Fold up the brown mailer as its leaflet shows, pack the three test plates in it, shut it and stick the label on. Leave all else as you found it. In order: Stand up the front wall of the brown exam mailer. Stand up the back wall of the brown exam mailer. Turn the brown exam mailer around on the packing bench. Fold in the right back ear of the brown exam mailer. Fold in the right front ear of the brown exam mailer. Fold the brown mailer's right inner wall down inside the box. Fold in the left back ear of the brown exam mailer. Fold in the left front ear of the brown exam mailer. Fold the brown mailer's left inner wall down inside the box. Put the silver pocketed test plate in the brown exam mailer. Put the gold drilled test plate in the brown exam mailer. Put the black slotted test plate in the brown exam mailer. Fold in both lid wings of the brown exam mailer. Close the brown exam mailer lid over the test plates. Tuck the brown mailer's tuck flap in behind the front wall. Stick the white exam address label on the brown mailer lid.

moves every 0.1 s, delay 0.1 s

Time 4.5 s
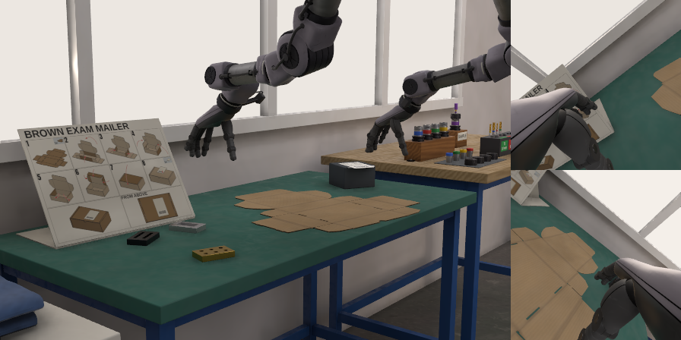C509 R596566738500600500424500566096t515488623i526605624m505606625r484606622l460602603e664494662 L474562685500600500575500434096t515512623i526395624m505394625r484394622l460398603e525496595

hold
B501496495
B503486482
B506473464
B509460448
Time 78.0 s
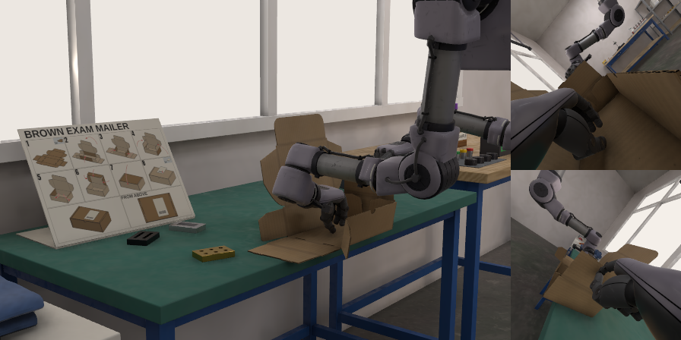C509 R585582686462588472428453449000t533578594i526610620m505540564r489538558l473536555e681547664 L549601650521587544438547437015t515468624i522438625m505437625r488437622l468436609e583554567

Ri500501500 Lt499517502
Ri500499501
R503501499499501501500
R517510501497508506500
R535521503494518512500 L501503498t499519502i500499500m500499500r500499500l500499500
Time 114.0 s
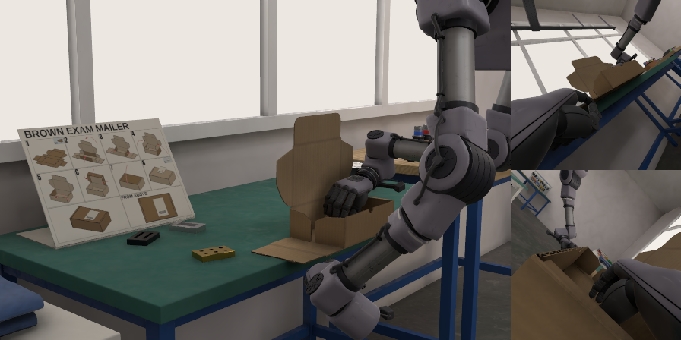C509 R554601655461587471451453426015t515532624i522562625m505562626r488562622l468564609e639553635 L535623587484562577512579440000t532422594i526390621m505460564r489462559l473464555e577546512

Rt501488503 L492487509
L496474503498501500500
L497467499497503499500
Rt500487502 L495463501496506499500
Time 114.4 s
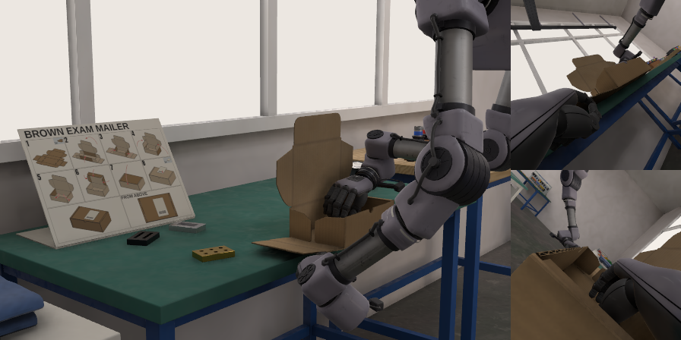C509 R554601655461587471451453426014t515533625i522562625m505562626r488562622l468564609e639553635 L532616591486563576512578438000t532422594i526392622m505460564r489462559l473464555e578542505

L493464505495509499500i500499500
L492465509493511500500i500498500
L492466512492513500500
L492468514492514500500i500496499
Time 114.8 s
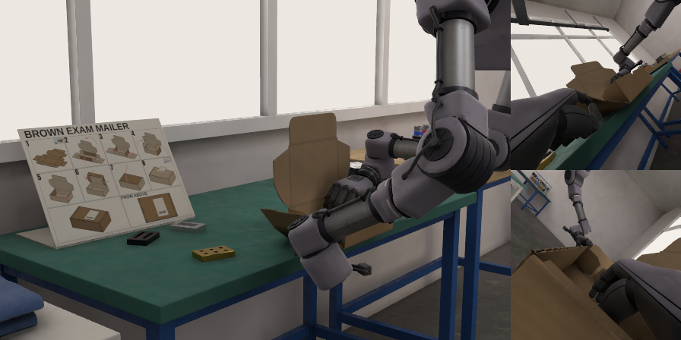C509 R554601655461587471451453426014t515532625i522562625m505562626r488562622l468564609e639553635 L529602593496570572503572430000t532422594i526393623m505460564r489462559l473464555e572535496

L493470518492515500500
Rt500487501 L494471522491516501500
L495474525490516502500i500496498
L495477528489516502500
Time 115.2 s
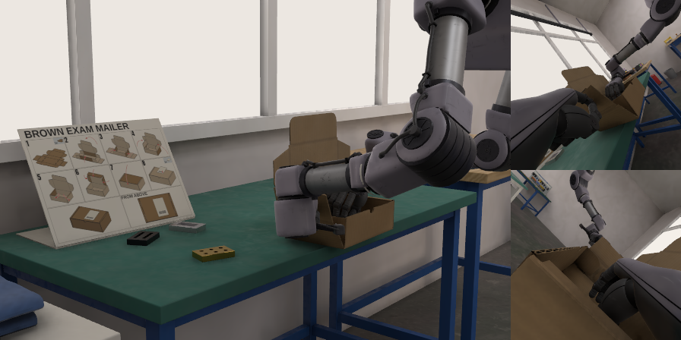C509 R554601655461587471451454426015t515532624i522562625m505562626r488562622l468564609e639553635 L527590601511578561486562423000t532422594i526391622m505460564r489462559l473464555e565536500

Rt500487502 L496480531488517503500i500496498
L496484531488517504500
L498491519492511503500
Rt501488502 L500497506
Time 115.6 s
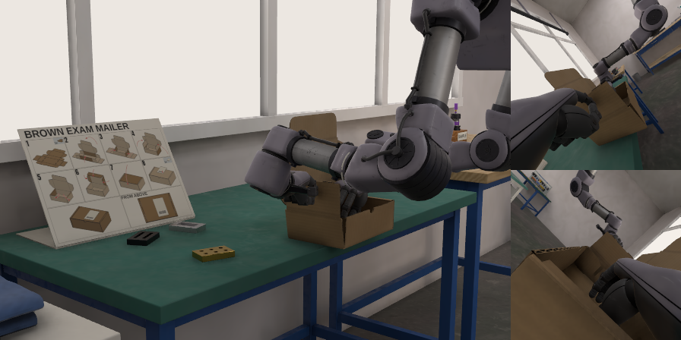C509 R554601655461587471451453426015t515532624i522562625m505562626r488562622l468564609e639553635 L525582612519587545465549420000t532422594i527388621m505460564r489462559l473464555e561545517

L501500499499501500500i500499500
Li500501500
hold
Li500502501
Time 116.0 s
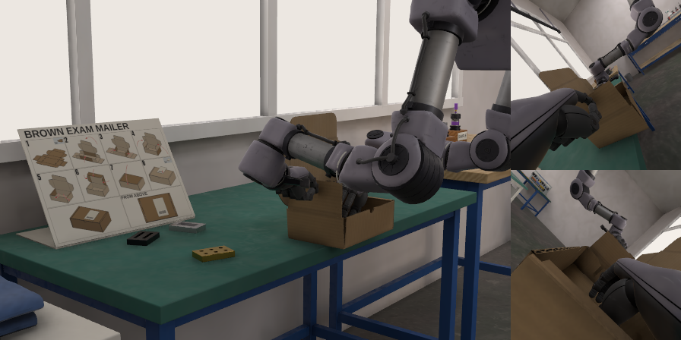C509 R554601655461587471451453426015t515531624i522562625m505562626r488562622l468564609e639553635 L525582613520588543463547420000t532422594i527389621m505460564r489462559l473464555e561545517

Rt500489503 Lt500507508m500501504r500500501
Lt497527523i500503502m500500523r501503514l501503505
Lt490561531i499506503m500474552r500491545l501502527
Lt486575521i499507504m500441554r497453560l497479550
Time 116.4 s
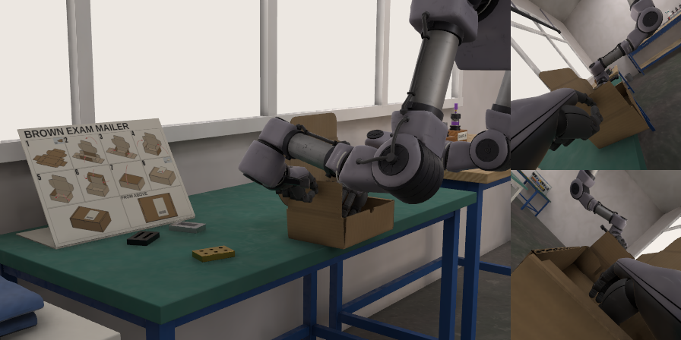C509 R554601655461587471451453426015t515532624i522562625m505562626r488562622l468564609e639553635 L525582613520588543463547420000t531438611i526391622m505462580r489466568l474466558e561545517

Lt486559506i500504502m500443533r495436545l488439543
Lt491535496i500499500m500465508r496449517l487437520
Lm500482499r498476500l492462499
Li500497499r499487498l497487495
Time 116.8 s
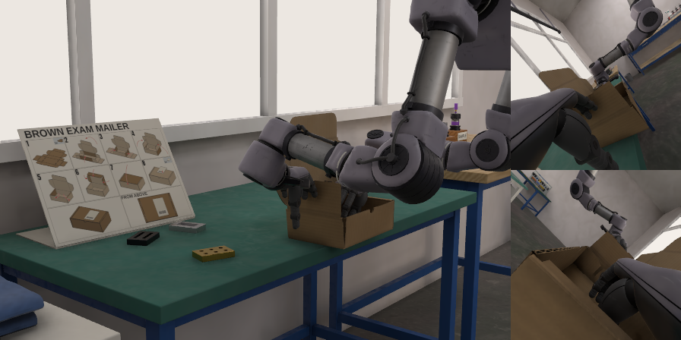C509 R554601655461587471451454426014t515532625i522562625m505562626r488562622l468564609e639553635 L525582613520588543463547420095t516509624i526396625m505402626r485404624l462408608e561545517

Lm500494500l498493497
L501500501t500499500i500501500m500501500r500497499l499496498
Rt500488501 L503498509499503501500t500497501i500503501
L506496517498506502500t500490503i499508502m500506501r500504500l501503501
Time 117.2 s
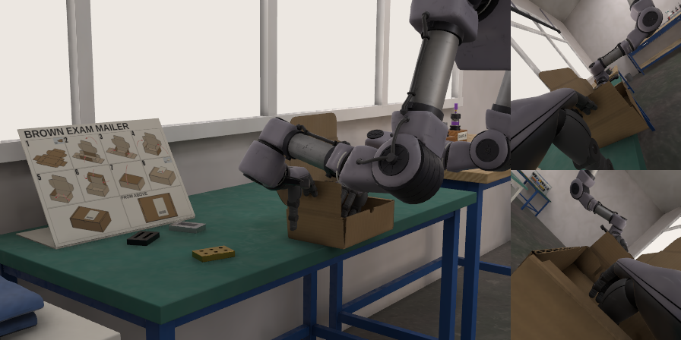C509 R554601655461587471451454426015t515532625i522562625m505562626r488562622l468564609e639553635 L525582613520588543463547420096t515511623i526396625m505395625r484395622l460399604e562546520

Rt500488501 L507496521497507502500t500497501i500502500m500503500
L508497519498507502500t500498500i500500499r500501500l500499500
L508500516498505502500t500500499i500499499m500503499r500503500l500499500
L509502514499503502500t500494501i500501500m500502500r501506500l501503502
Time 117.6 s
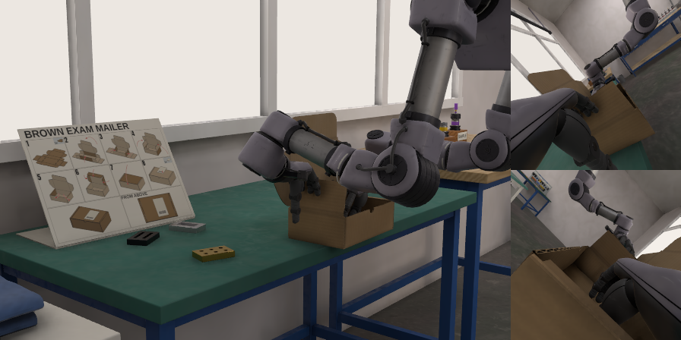C509 R554601655461587471451454426015t515531624i522562625m505562626r488562622l468564609e639553635 L528580621521590538453544423089t515506625i525404626m505399625r484398622l461400604e564551533

L510504513499502501500t500480502i500508501m500506501l501506503
L510506513499502501500t500475502i499510501m500507501r500505500l501506503
Rt500489503 L509508512499502502500t501469498i499513500m500510500r500503500l501504502
Rt500490503 L508509510498501503500t501475496i499513499m500509499r500505500l501504502
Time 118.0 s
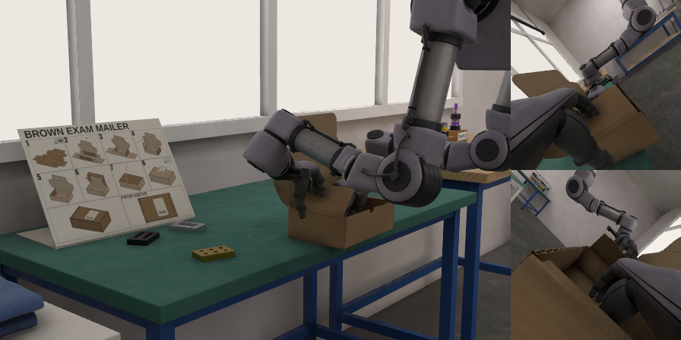C509 R554601655461587471451454426015t515531624i522562625m505562626r488562622l468564609e639553635 L531582626521591536450542424060t515484627i524413627m505406626r485405622l462406607e569554542

L507511509498501503500t502478492i499516497m500512498
Rt500489502 L506512508497501503500t499517500i500501499m500508500r501512500l502511501
L505513507496501504500t499527502i501494499m500501501r501507500l501506501
L505513506496501505500t498519503i500498500m500505501r501511500l502508500
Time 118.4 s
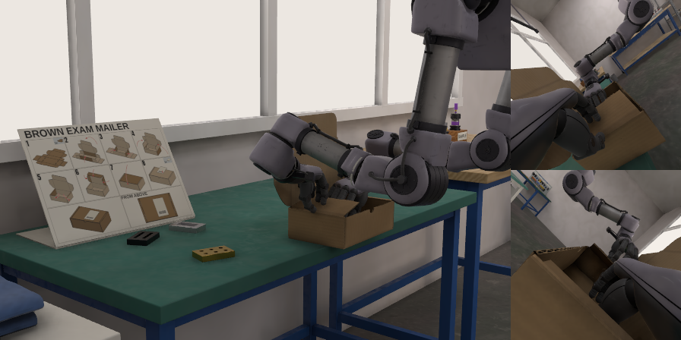C509 R554601655461587471451454426014t515533624i522562625m505562626r488562622l468564609e639553635 L534586630518593533447538424037t516473623i523424625m505419625r486415622l464416609e574555549

L505513505496501505500t499507500i500497500m500502500r500504500l501503500
Rt500488502 L504513504495501505500t500503500i500498500m500499500r500500499l500501500
L503512503494501505500t500503500r500497500l500498500
L503511503494501505500t500499500i500501500m500500501r500501500l500501500
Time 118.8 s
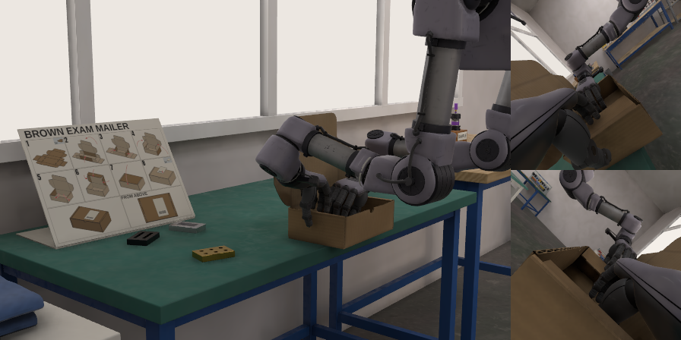C509 R554601655461587471451454426014t515533624i522562625m505562626r488562622l468564609e639553635 L535591632512595527443529423054t515488625i524418625m505419625r486419621l465419609e578555556

L502510502494501505500i500503500m500502500r500502500
L502511500494501505500i500500501m500499500r500501500
L501509499495501505500i500500501m500501500r500503500l501503500
Rt500487502 L500508499496501504500t501493499i500504500m500502500r500505500l501504500
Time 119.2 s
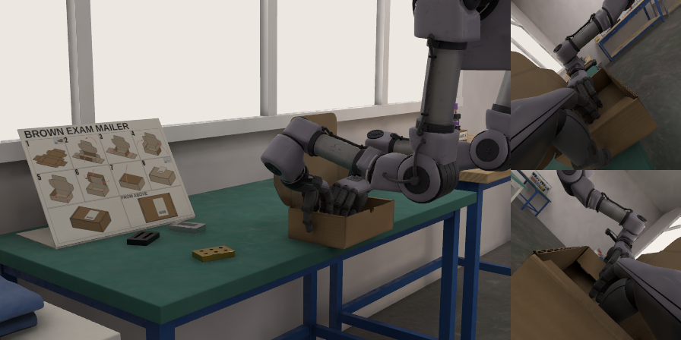C509 R554601655461587471451454426014t515533624i522562625m505562626r488562622l468564609e639553635 L536595633506598520441519422054t515486625i524418626m505418625r486420622l465420609e582555562

Rt501487501 L499506499496501504500
L499506499496501503500t500494499i500505499m500503499l501502500
L499505498497501503500t500496500i500505500m500503500r500501500l501503500
L499504498497501503500t500496500i500505500m500503500
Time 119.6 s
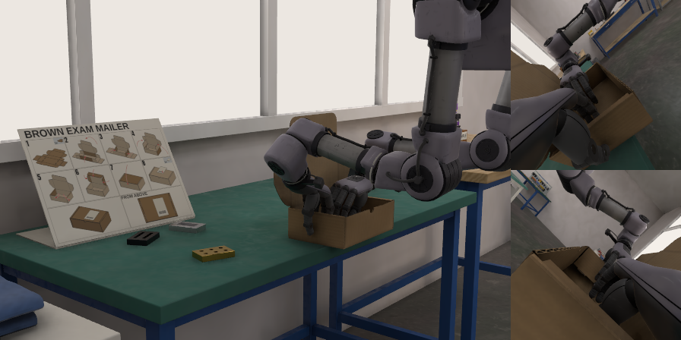C509 R554601655461587471451453426015t515532623i522562625m505562626r488562622l468564609e639553635 L535598632501599514439512422043t515479624i523422625m505421625r487424621l466425609e584554565

L499504498497501503500m500503500l501503500
L499504498497501503500t500497500i500505500m500503500r500501500l501503500
Lt500497500i500505500m500503500
Lt500497500m500503500l500502500
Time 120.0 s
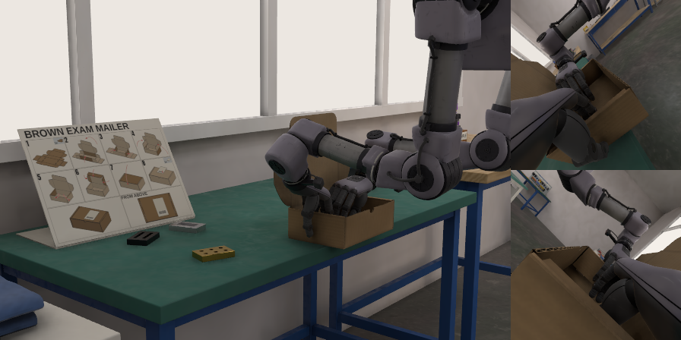C509 R554601655461587471451453426015t515531623i522562625m505562626r488562622l468564609e639553635 L534599632498599511437507422035t516475624i523426625m505425625r487425621l467429609e585554567

Rt500489503 Lt500497500i500505500m500503500l501503500
Lt500497500m500503500r500501500
Lt500497499i500505499m500503499l501503500
Lt500495499i500506499m500504500l501503500
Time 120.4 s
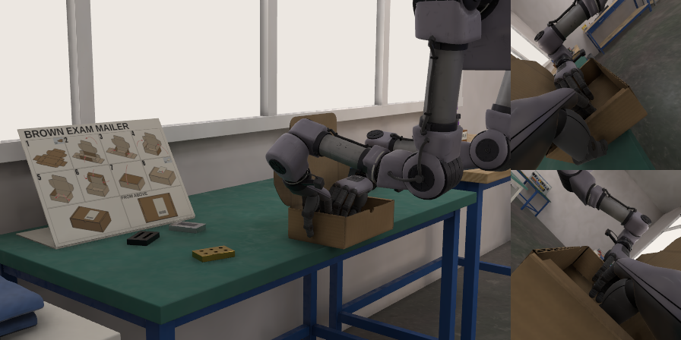C509 R554601655461587471451453426015t515532624i522562625m505562626r488562622l468564609e639553635 L534599632498599511437507422030t516473624i523428626m505427625r487426621l467431609e585554567

L500503500t500494499i499506499r500501500
L500507502498499502500t500493499i500506499m500503500
L501509503497499502500t501491498i500506499m500503499r500501500l500501500
Lt501490498i500506499m500503499r500501500l500502500
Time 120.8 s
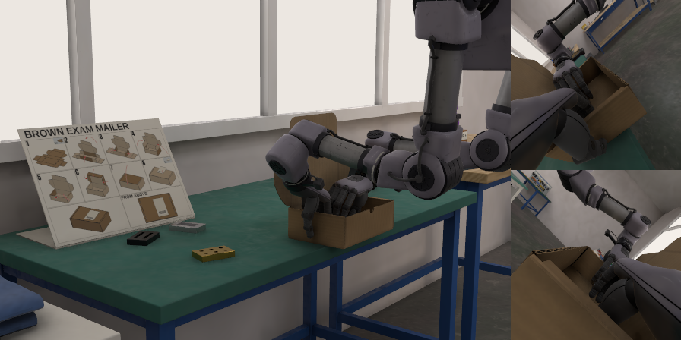C509 R554601655461587471451454426015t515532624i522562625m505562626r488562622l468564609e639553635 L534601632496600509438504422025t515471624i522431625m505431625r487427621l468434609e586554568

Lt501488497r500502500
Lt501486496i500506499
Lt501485496i499507499m500503500r500502500
Lr500502500
Lt501484495i499508498m500504499
Lt502482495i499509498r500502500
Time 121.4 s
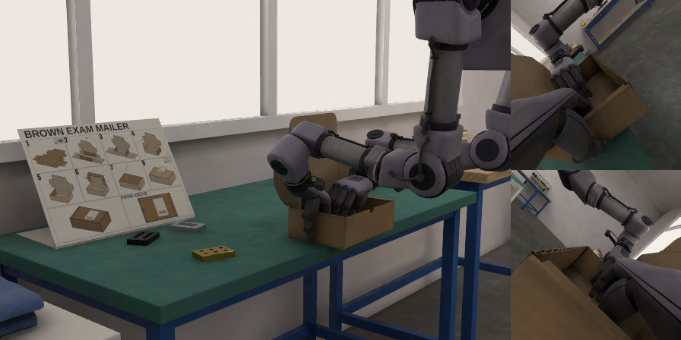C509 R554601655461587471451454426015t515532624i522562625m505562626r488562622l468564609e639553635 L534601632496600508438504422025t515471624i522432625m505432625r487431621l468436609e586554569

Lt502481494r500502500
hold
Lt502479493i499510498m500504499r500502500
hold
R503494500500500500500i500501500m500501500r500501500 L501503500501501500500t502477492i499511497m500505499r500503499
R505472502501500501500t500488502 L500503499503501498500
R508452507502501502500t500491500i500503500m500503500r500503500l499502500 L500502498504500496500t503475491i499514496m500507498r500503499l500501500
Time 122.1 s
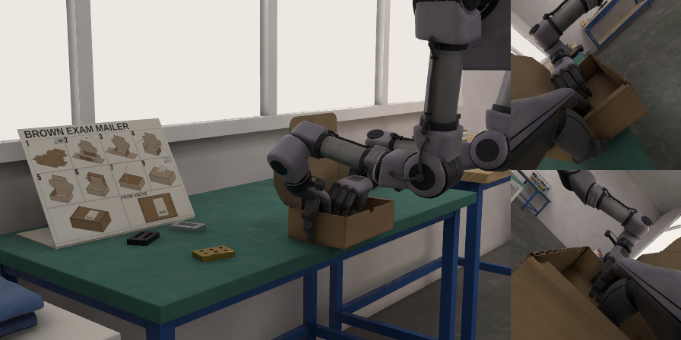C509 R554598655461588471451454426023t515524626i522562625m505562626r488563622l468564609e640554634 L534601632496600509437505422023t515470623i522432625m505432625r487433621l468436609e585554568

R513446514502501503500t500503499 L499501498505500496500
R520454519502501503500t500507499 L499501497505501496500t503474490i499515496m500508498
R525467522502502501500t500505499i500503500m500503500r500503500l499503500 L499500497505501496500t503474490i499516496l500503500
R526476523501502500500 L499500497506500499500t503475490i499517495m500510497r500504499
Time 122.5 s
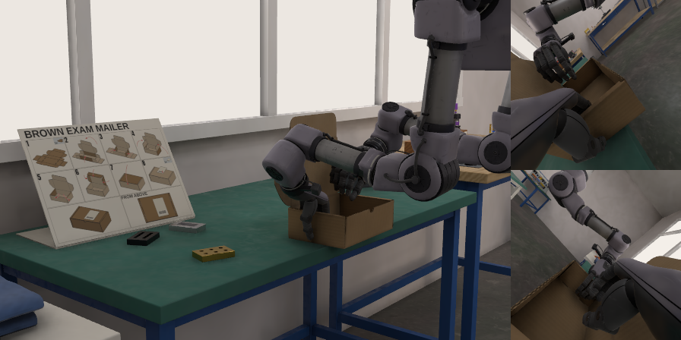C509 R561578661457587475451455425025t515525625i522565626m505565626r488566622l468566609e648555638 L534601631502599516437513423017t516465622i522433625m505433625r487433621l468436609e581555562

R527483523500503499500t500498500i500505500m500505500r500504500l499505500 L500501498508500507500t503475489i499518494m500510496l500504499
R529486524500503498500t500499500i500501500m500501500r500501500l500501500 L502501499510500513500i499518494m500510497r500503499l500505499
R530487524500503498500t500496500i500504500m500504500r500504500l499504500 L504502498510499516500t502477489i499518494r500502500l500504499
R528487524500503498500t500499500i500501500m500501500r500501500l500501500 L503502498510499516500m500507498l499504499
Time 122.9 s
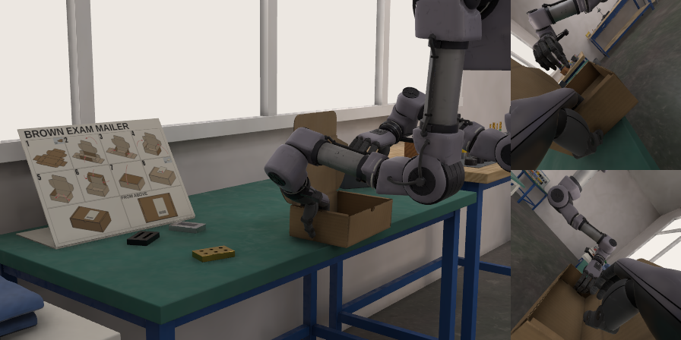C509 R572571671458588478447457427029t515525625i522569626m505569626r487569622l467570609e664554652 L533601631491596527436515425003t516457620i522439624m505439624r488437620l469439609e587555557

R527488524500503498500t500496500i500504500m500504500r500504500l499504500 L502502498510500516500t503479490i499517494m500508497r500501500l499504499
R522490519500503499500t500495500i500505500m500505500r500505500l499504500 L502502498511500516500t503477489i499518493m500509496r500502500l499503499
R512495510l499504500 L502502499511499516500i498519493m500510496l499502500
R503499502500500500500i500502500r500502500 L502502498509499513500t503475488r500502500l499502500
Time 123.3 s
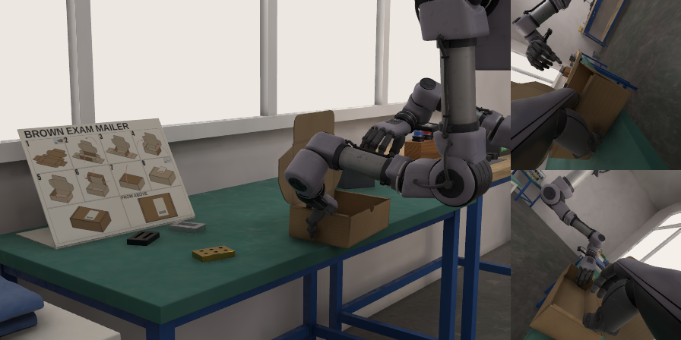C509 R582566680460589480443458429039t515520625i523574626m505574626r487574622l466575609e678548664 L534601631470586541433511427003t516458621i522439624m505440624r488439620l469440609e598554551

Lr500502500l498502500
Lr500503500l498503499
L499502500501500501500m500510495l498503499
Lr500503499l498503500
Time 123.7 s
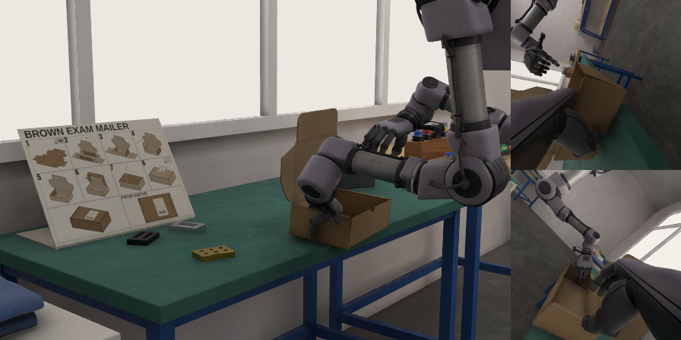C509 R582566680460589480443458429042t515519625i523575626m505576626r487575622l466576609e678548664 L534601631463581545433510427003t516458621i522439625m505440625r488440621l469440609e600554550

Lr500504499l498502500
Lt503476488l498502500 B503500500
Ll498503499 B512500500
Ll497503499 B527500500
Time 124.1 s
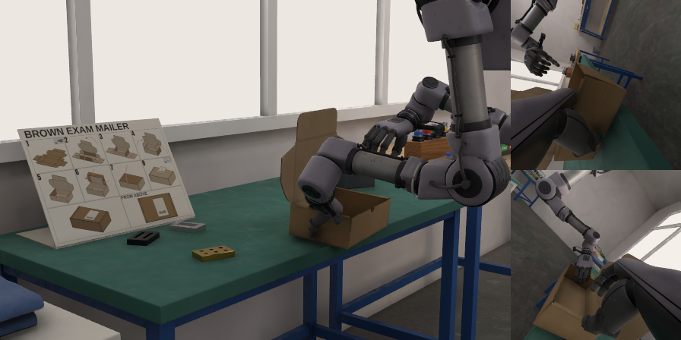C509 R582567680460589480443458429042t515519625i523575626m505576626r487575622l466576609e677548665 L534601631462581545433510427003t516458621i522439625m505440625r488440621l469440609e599554550

Ll497503499 B541500500
Lm500510495r500504499l497502500 B553500500
L496503504t503473485m500508496l499500500 B560500500
B562500500
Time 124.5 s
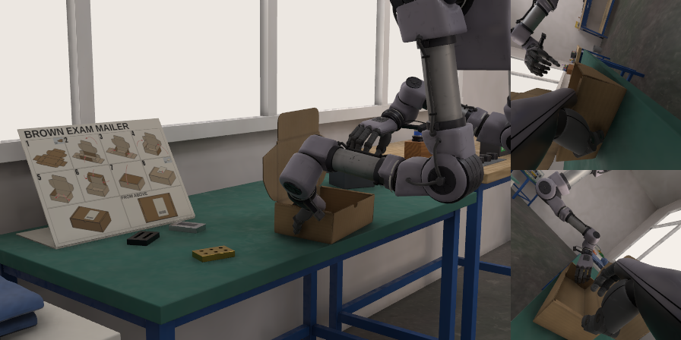C509 R568566692459589480443458429042t515519625i523575626m505576626r487575622l466576609e661548679 L520601643463581545433510426003t517458622i522440625m505440624r488441621l469440609e583554564

B560500500
B554500500
B545500500
B531501500
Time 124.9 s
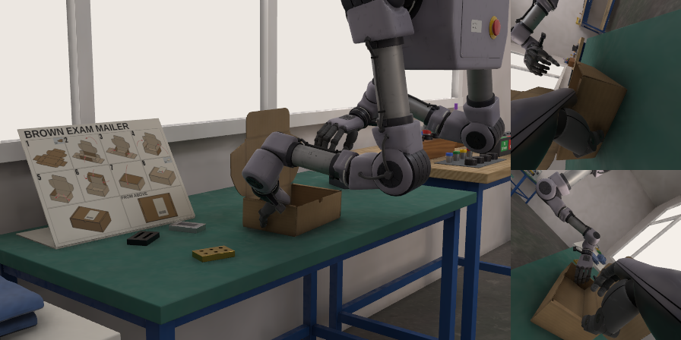C509 R549566709459589480443458429042t515519625i523575626m505576626r487575622l466576609e644548694 L501601659463581545433510426003t517458621i522440625m505440625r488440622l469439609e566554579

B516501500
hold
hold
hold
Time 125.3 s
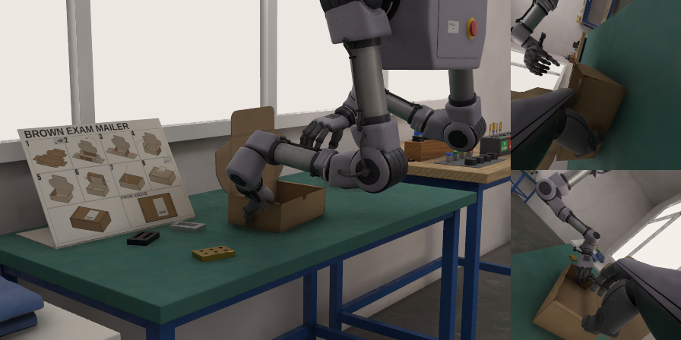C509 R544566712460589480443458429042t515519625i523575626m505576626r487575622l466576609e640548696 L496601663463581545433510426003t517458621i522439625m505440625r488440622l469439609e562554582

hold
hold
L502502501502497503500
L503503502504495506500
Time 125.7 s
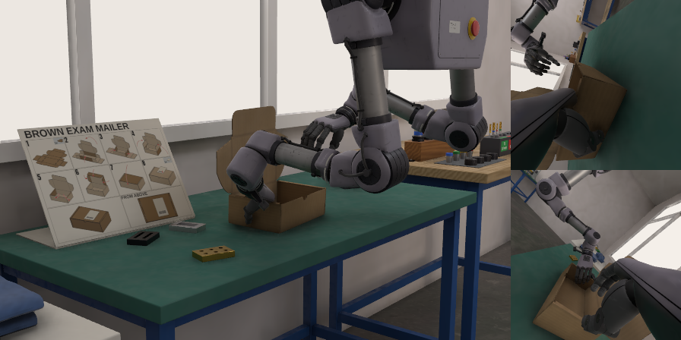C509 R544566712459589480443458429042t515519625i523575626m505576626r487575622l466576609e641548696 L496600663462581545434510425003t517458621i522440625m505440625r488440622l469439609e563554582

L504505502507495509500
L504508502507496510500
L503511502508497511500r500506498l500501500
L503514502508498512500
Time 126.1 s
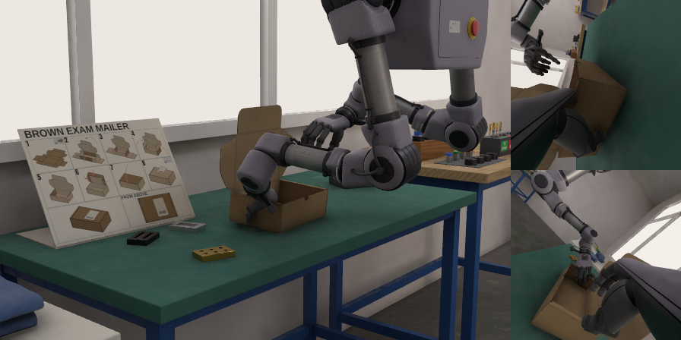C509 R544566712459589480443458429042t515519625i523575626m505576626r487575622l466576609e641548696 L496600663453574547438510422003t516458621i522440625m505439625r488439622l469437609e569552581

L503515502507499511500
hold
L502516502505500509500
hold
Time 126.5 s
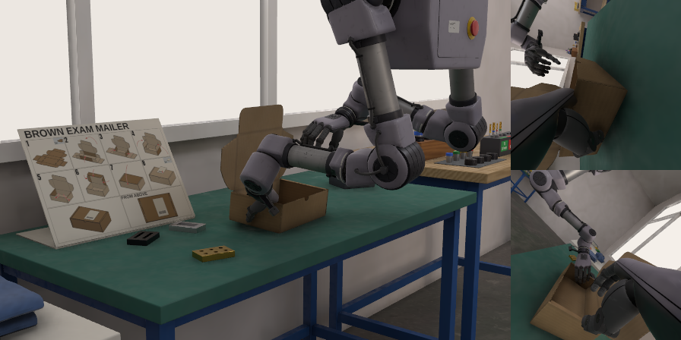C509 R544567712459589480443458429042t515519625i523575626m505576626r487575622l466576609e641548696 L496600663451573547439510422003t517458621i522440625m505439625r488439622l468437609e570552581

L503514502505500509500
L502510503501500502500
L501506504497500495500t502479490i499514495m500507497r500505498l500502500
L501503504498500497500t501493497i500505498m500502499r500502499l500501500
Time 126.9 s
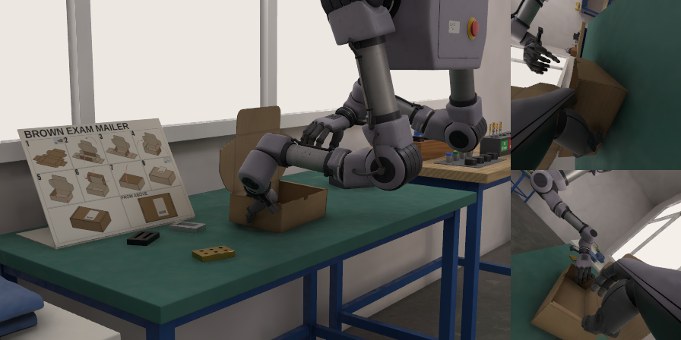C509 R544567712459589480443458429042t515519625i523575626m505576626r487575622l466576609e641548696 L496601664457580543439510421004t516458621i522440625m505439625r488439622l469437609e567553583

Lt501500500i500500499m500499500r500499500l500499500
Lt501500500i500499500
Lt500500499m500499500r500499500l500498500
Lt500500499i500499500m500499500r500499500l500498500
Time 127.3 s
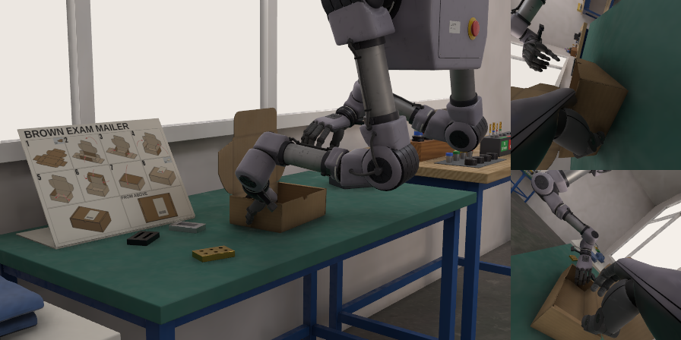C509 R545566712460589480443458429042t515519625i523575626m505576626r487575622l466576609e641548696 L496601664457579543439510421008t517460622i522438625m505437625r488437622l468436609e568553584

Lt500502500i500498500m500497500r500497500l499496500
Lt499509501i501495500m500495500r499494500l499496500
Lt499512502m500497500r500496499l500498500
Lt499509502
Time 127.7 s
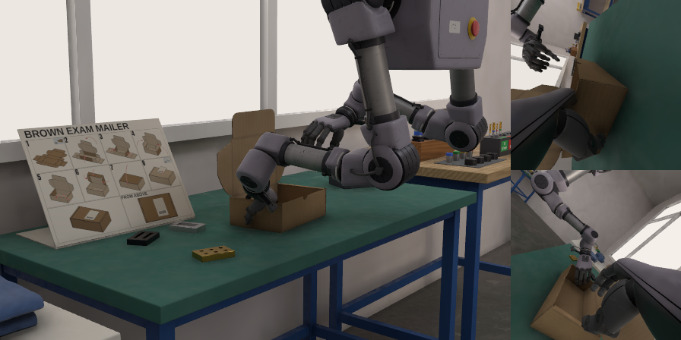C509 R545566712460589480443458429042t515519625i523575626m505576626r487575622l466576609e641548696 L496601664456579544439510421020t516468623i522434625m505433625r487432622l467432609e568553584

hold
Lt499502501
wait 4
L500498499500501499500t500502500i500498500m500498500r500498500l500498500
L499482500496502491500
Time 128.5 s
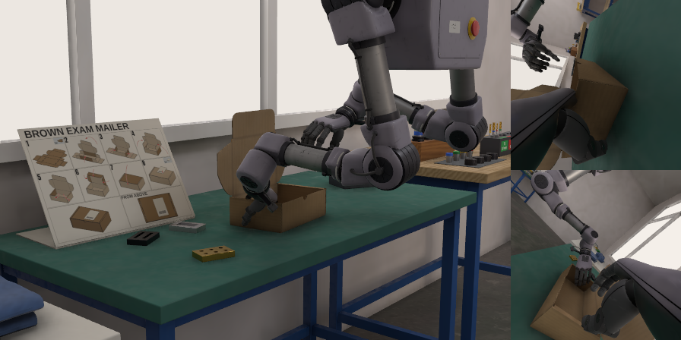C509 R545566712460589480443458429042t515519625i523575626m505576626r487575622l466576609e641548696 L497601664456579544439510421025t515473624i522433625m505433625r487432621l468432609e568553584

L497463500492502482500m500498500
L493448500489502474500t500502500i500499500m500498500r500499500l500498500
L491445495487502472500t500502500i500499500m500498500r500499500
L492456483487501478500t500504500i500497500m500497500r500497500l499497500
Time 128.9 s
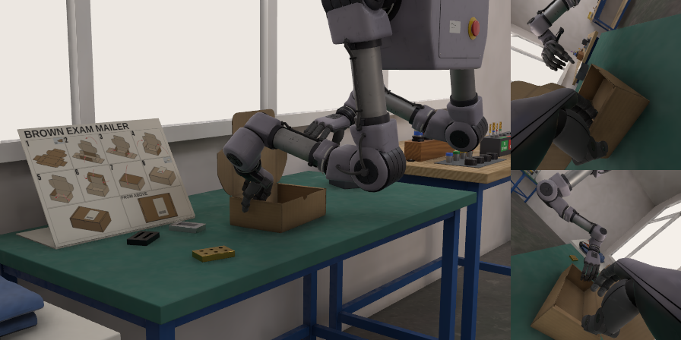C509 R545566712460589480443458429042t515519625i523575626m505576626r487575622l466576609e641548696 L496586664481592535441518422030t515476624i522431625m505430625r487430621l467429609e553555588

L494470472489500485500t500502500i500498500m500499500r500498500l500499500
L498482466493500491500t500504500i500496500m500496500r500496500l499496500
L498489466495500495500t500502500i500498500m500498500r500499500l500498500
L498492466496500497500t500504500i500496500m500495500r500496500l499496500
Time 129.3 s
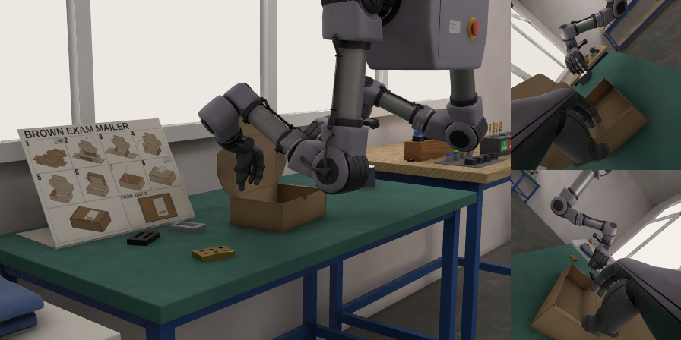C509 R545566712460589480443458429042t515519625i523575626m505576626r487575622l466576609e641548696 L495574652499597523444518419037t515479624i523427625m505427625r487427622l466426609e538555574

L498492468496500498500t500501500i500499500m500499500r500499500l500499500
L498492467496500498500t500504500i500496500m500496500r500496500l499496500
L498493469497500498500t500506500i500495500m500495500r500495500l499495500
L499496480498500499500
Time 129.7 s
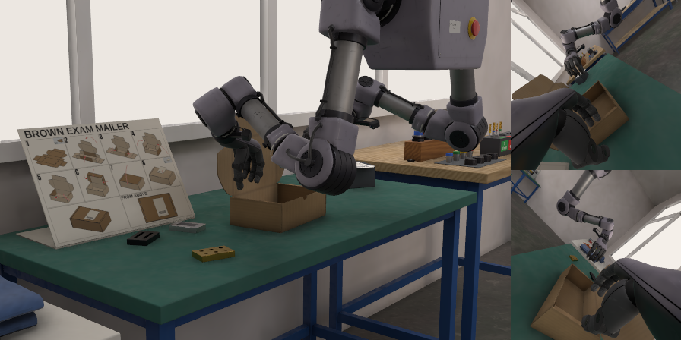C509 R545566712460589480443458429042t515519625i523575626m505576626r487575622l466576609e641548696 L494571638501599517444515418044t515483624i523423625m505423625r487423622l466422610e528547552

hold
hold
hold
hold
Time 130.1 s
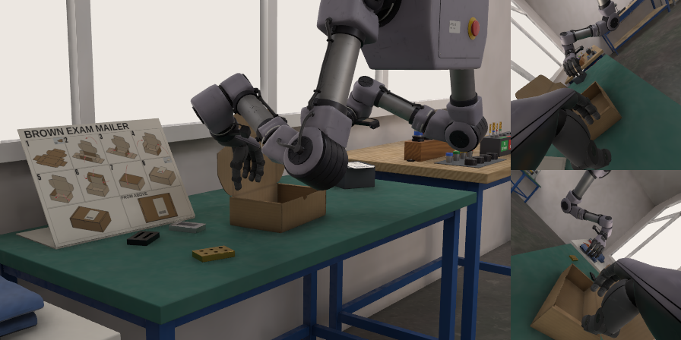C509 R545566712460589480443458429042t515519625i523575626m505576626r487575622l466576609e641548696 L494570634502599516444514418052t515487624i523420625m505420625r486420622l465419610e527545548

hold
hold
L499500500
hold
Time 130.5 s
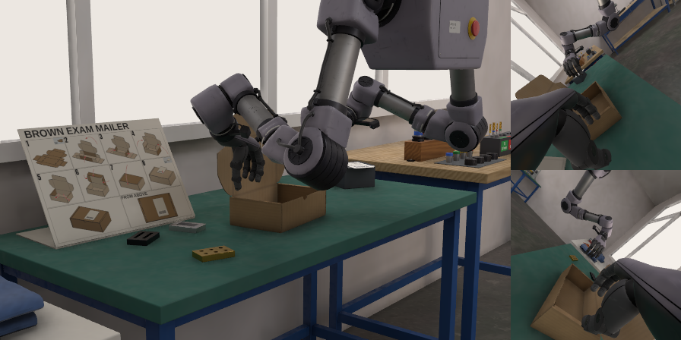C509 R545566712460589480443458429042t515519625i523575626m505576626r487575622l466576609e641548696 L494570634502599516444514418052t515487624i523420625m505420625r486420622l465419610e527545548

hold
hold
B499499499
B493495493
B482486483
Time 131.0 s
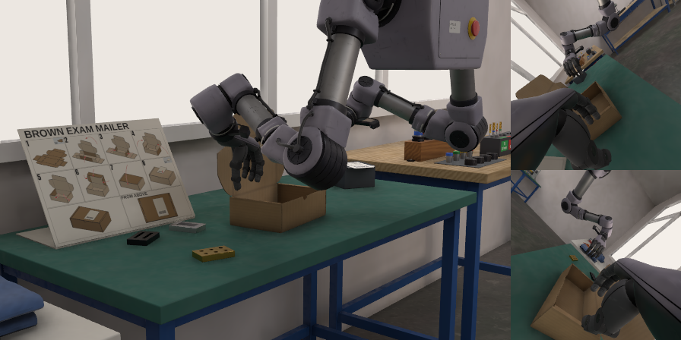C509 R545566712459589480443458429042t515519625i523575626m505576626r487575622l466576609e642548696 L494570634502599516444514418052t515487624i523420625m505420625r486420622l465419610e527545548

B469476471
B459469461
B454465455
B455466456
